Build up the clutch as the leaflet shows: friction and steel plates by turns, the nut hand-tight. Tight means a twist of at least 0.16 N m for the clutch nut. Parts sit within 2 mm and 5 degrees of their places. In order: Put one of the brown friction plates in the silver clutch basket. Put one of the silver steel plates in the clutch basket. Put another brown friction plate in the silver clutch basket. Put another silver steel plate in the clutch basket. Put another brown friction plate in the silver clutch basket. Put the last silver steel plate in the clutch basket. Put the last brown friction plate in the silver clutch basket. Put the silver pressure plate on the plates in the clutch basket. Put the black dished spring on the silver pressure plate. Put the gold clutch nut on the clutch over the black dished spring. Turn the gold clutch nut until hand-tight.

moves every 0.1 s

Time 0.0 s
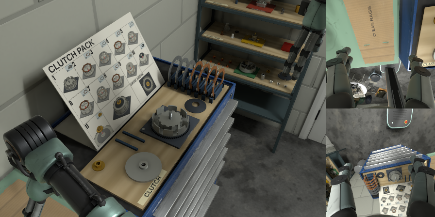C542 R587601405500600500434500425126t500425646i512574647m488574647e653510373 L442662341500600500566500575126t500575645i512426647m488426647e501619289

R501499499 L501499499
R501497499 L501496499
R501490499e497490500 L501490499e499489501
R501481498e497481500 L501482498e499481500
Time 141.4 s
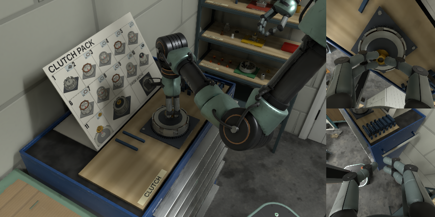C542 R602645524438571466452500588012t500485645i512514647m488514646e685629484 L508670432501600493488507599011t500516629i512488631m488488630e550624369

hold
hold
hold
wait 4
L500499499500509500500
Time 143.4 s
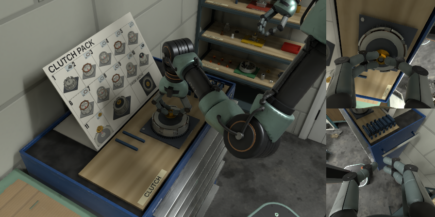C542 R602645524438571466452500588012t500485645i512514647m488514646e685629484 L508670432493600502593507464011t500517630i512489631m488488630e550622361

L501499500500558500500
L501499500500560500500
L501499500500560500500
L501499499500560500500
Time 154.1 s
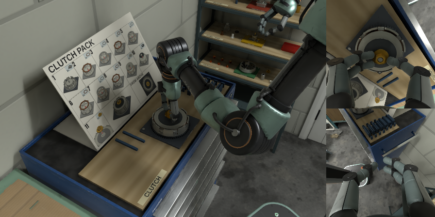C542 R602645524438571466452500588012t500485645i512514647m488514646e685629484 L509671432500600500533500406025t500521630i512480630m488480630e549623364

L502499500500440500500
L501499499500441500500
L501499499500440500500
L501499500500440501500
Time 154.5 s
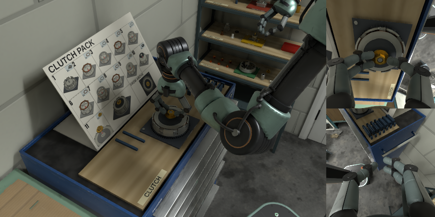C542 R602645524438571466452500588012t500485645i512514647m488514646e685629484 L509671432500600500593500462025t500521630i512480630m488480630e549623364

L501499500500439501500
L501498500500440500500
L501498500501440500500
L500499500501440500500
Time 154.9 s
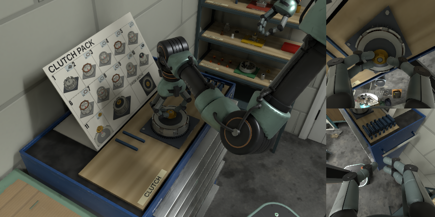C542 R602645524438571466452500588012t500485645i512514647m488514646e685629484 L509671432500600500588500547025t500521630i512480630m488480630e549623364

L500500499500441500500
L500499499500443500500
L501499500500450500500
L501499500500463500500
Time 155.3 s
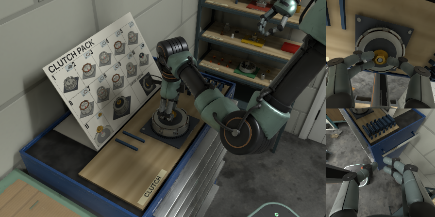C542 R602645524438571466452500588012t500485645i512514647m488514646e685629484 L508671432500600500529500596025t500521630i512480630m488480630e549623364

L501499499500477500500
L501499499500489500500
hold
hold
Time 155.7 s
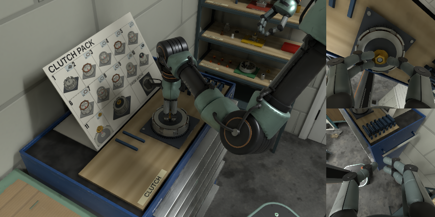C542 R602645524438571466452500588012t500485645i512514647m488514646e685629484 L508671432500600500508500600025t500521630i512480630m488480630e549623364

hold
L501499499500497500500t500495500i500505500m500505500
L501498498500494500500
L501498497500491500500i500505500
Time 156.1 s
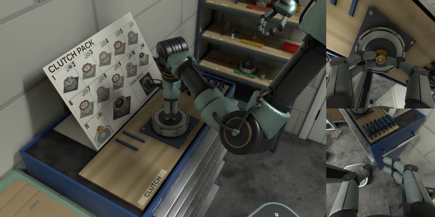C542 R602645524438571466452500588012t500485645i512514647m488514646e685629484 L508671432500600500502500600017t500517630i512484630m488484630e549623364

L501499497500490501500t500497500i500505500m500505500
L501499497500492501500t500502499i500505500m500505500
L501499497500497500500t500502499i500505500m500505500
L501500498500506500500i500505500m500505500
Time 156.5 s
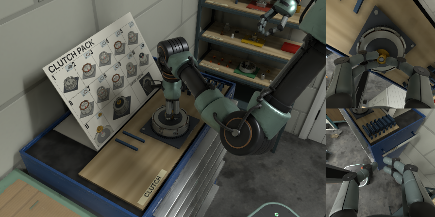C542 R603645524438571466452500588012t500485645i512514647m488514646e685629484 L509670432500600500494500600013t500519629i512489631m488489630e549622363

L501500499500517500500i500505500m500505500
L500499499500534500500t500498500i500500499m500499500
L499499500500548500500t500491497i500505497m500504498
L499500500500557500500t500484492i500510493m500509494
